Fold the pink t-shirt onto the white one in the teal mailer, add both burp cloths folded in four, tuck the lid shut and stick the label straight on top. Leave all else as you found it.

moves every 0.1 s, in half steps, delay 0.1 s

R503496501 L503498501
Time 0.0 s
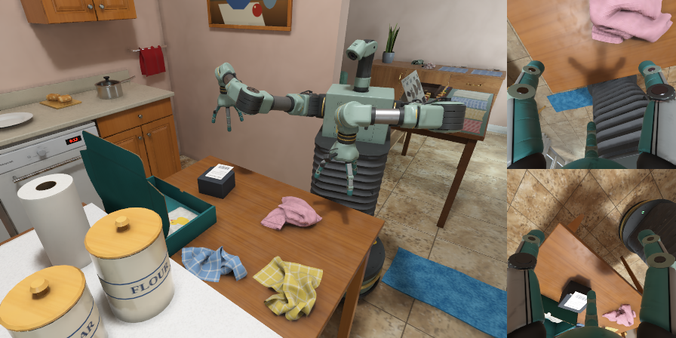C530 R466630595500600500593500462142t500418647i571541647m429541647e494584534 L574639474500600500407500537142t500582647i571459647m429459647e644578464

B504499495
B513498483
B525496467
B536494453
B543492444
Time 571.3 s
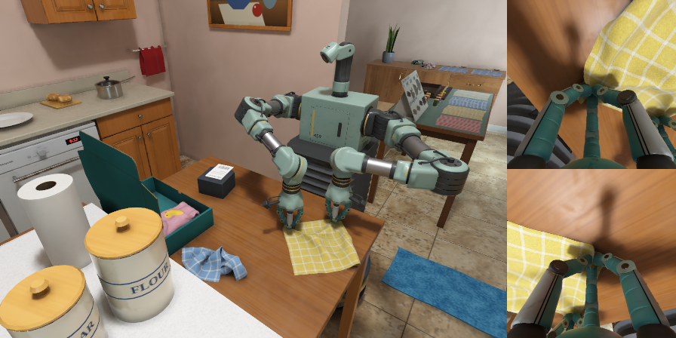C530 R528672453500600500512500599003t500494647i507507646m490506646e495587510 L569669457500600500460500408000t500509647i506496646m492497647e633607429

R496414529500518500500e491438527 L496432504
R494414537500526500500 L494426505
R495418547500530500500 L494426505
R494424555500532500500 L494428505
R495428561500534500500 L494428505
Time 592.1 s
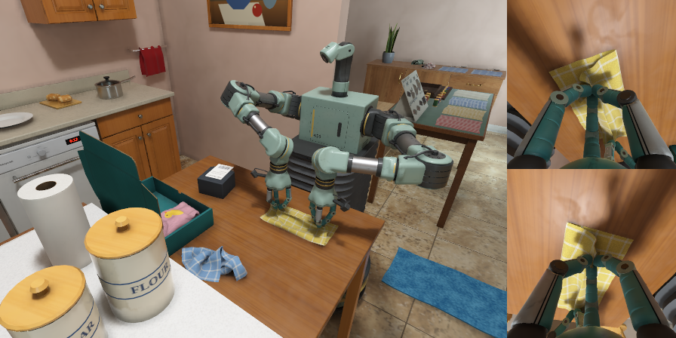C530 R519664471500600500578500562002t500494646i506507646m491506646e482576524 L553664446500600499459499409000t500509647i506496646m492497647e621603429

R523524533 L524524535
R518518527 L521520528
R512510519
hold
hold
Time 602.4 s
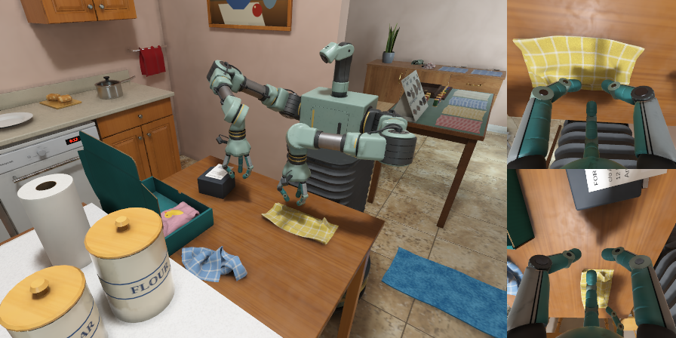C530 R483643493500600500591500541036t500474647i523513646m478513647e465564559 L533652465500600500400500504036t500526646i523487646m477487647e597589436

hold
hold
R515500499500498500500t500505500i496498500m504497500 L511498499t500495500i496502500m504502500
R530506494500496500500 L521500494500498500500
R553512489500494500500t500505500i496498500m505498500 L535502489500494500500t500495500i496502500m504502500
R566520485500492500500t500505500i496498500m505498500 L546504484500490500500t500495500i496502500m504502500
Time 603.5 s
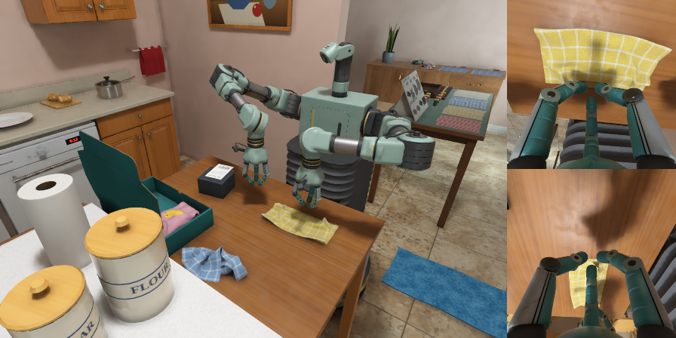C530 R501649488500600500588500548015t500485647i515508647m487508647e469566548 L545655461500600500400500496015t500514647i514492647m486492647e608591432

R577536484500488500500i495498500 L548516489500486500500i495502500m505502500
R575538485500486500500t500502499i497499499m503498498 L545520491499486498500t500498499i496502498m504502498
R575540485498486501500t500507497i492495496m509495495 L545524491499484498500t500492496i489506494m511507494
R573542486497484499500t500501500i498499500m499500500 L543528492500484500500t500498499i497502498m503502498
R570544487499484498500t500499501m498501501 L539530494500486500500t500495498i493504497m507504497
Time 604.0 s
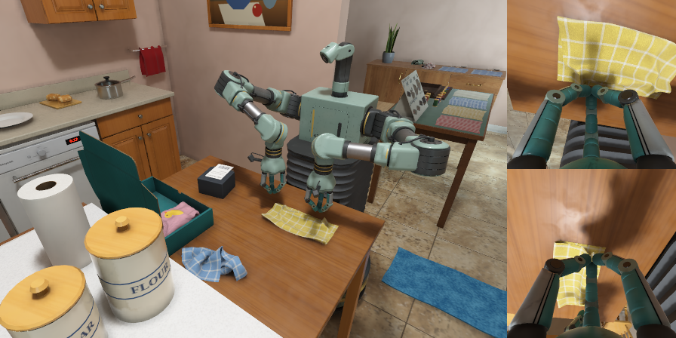C530 R516657484499600500583500555000t500492645i508504645m494504645e475569535 L554659458500600500401500486000t500508645i507496644m494496645e617594430

R560538490499486498500 L533528495500488500500t500499500i499501500m501501500
R546530493500490500500 L526522498500490500500t500499500
R530518496 L515512499t500502501i502499501m498499501
Li502499502m498499501
hold
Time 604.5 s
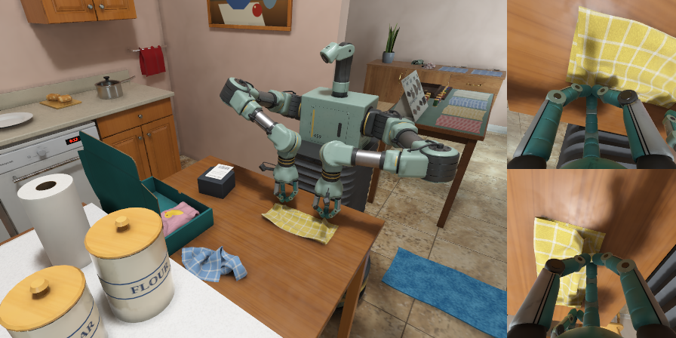C530 R526664482499600500579500562004t500490647i508505647m492505646e481574526 L560664457500600500402500479002t500509646i508496645m492496646e624598429

hold
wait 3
R497498504 L497498504
hold
hold
hold
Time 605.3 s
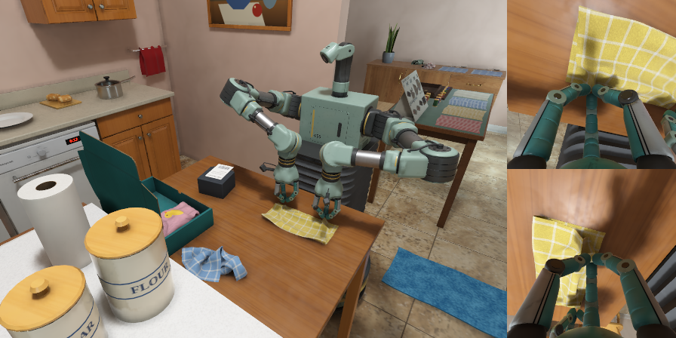C530 R526664482500600500579500562004t500490647i508505647m492505646e481574525 L560664457500600500402500479004t500510646i509495647m491495646e624598429

hold
R497498499t500496500i504502500m496502500 L502498504
R498498496t500490500i509505500m491505500 L502500504
R496500491 L502504504
R496502487m494503501 L501508502
R493504486 L501508502
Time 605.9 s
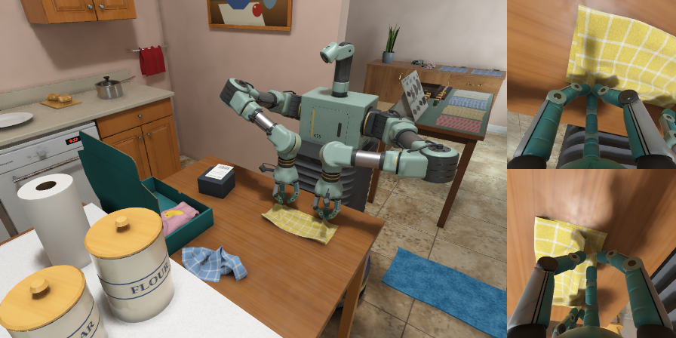C530 R526665481500600500579500562021t500481647i516509646m484509646e481574525 L560665457500600500402500479004t500510646i509495647m491495646e624598429

R495506485 L501510502
R494508487 L501510502
R496510487 L501512502
R496514493 L501514502
R498516496 L501516502
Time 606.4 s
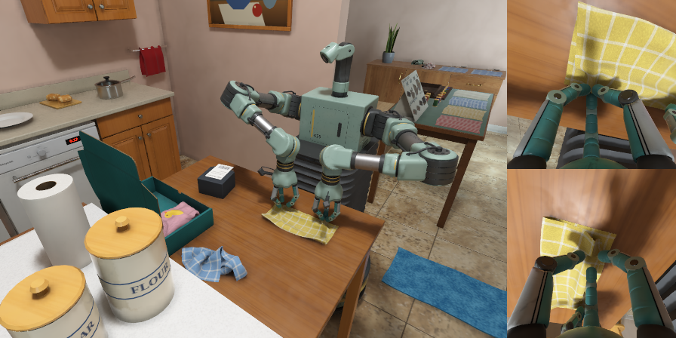C530 R524666477500600500579500562024t500480647i517510647m483510647e481576524 L560668457500600500402500479004t500510646i509495647m491495646e624600429

R500518500 L501516502
R500518500 L502514504
R499518503 L503512501
R499518503 L503510501
R499516503 L501508502
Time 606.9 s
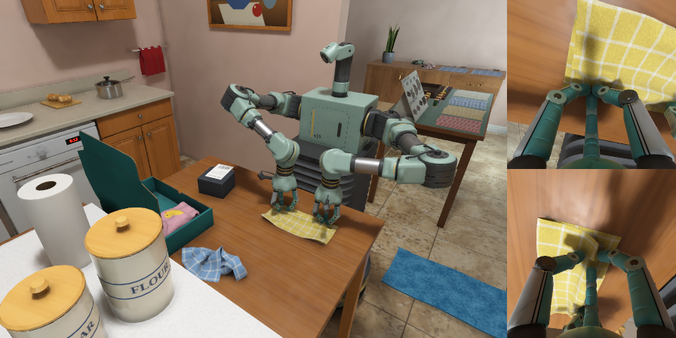C530 R524671477500600500579500562024t500480647i517510647m483510647e482579522 L560671457500600500402500479004t500510646i509495647m491495646e624602429

R501512502
L499502503
hold
Li499500499
R499502503
hold
Rm499501500
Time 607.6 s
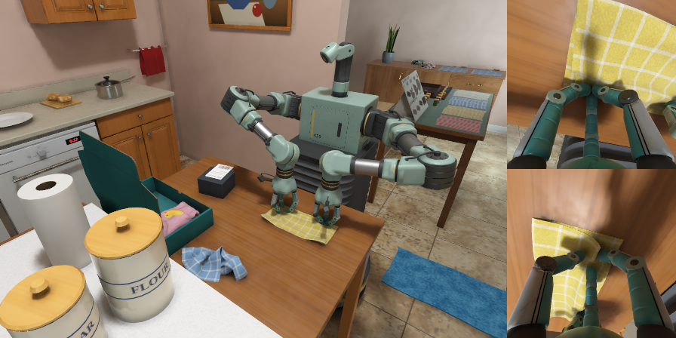C530 R524672477500600500579500562024t500480647i517510646m483510647e481581522 L560672457500600500402500479003t500510646i508495646m491495646e624603429

L503498501
L506498499
L510498497
Ri500500501 L515498495
L518498491m500499501
L520498490t500501501
L520498490
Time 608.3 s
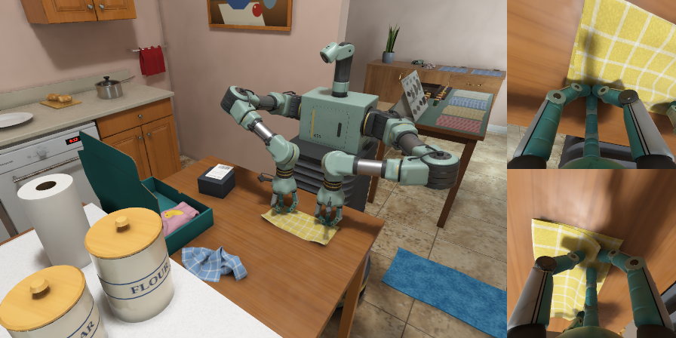C530 R524672477500600500579500562024t500480647i517510646m483510646e481581522 L562672456500600500402500479003t500510646i508495646m491495646e626603429

L520500490
L520500490
L516500492
L513500494t500499499
Rm501500500
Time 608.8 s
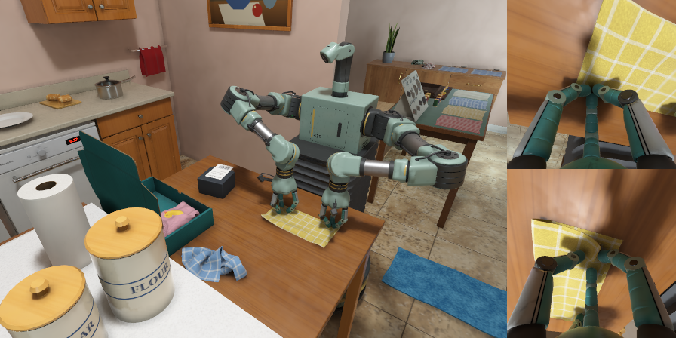C530 R524672477500600500579500562024t500480647i517510646m482510647e481581522 L566672454499600500402500479004t500511647i508495646m492495647e631603429

hold
Ri501501501 Lm500498500
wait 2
Ri510506500 Lt500499500
Ri511506500 Li501500501m500498500
Ri512507501
